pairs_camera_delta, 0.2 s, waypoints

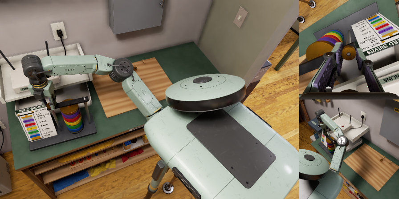R -469 21 1035, -11 59 80, -99 -11 -5, 27. Base. Camera 1975, 11 -59 -80

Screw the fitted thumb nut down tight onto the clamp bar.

position x=-1 y=-1 z=+0 rotation rx=-3.0 ry=+16.8 rz=+22.8 grip=-9 | base forward=+0 left=+0 turn_left=+0.0
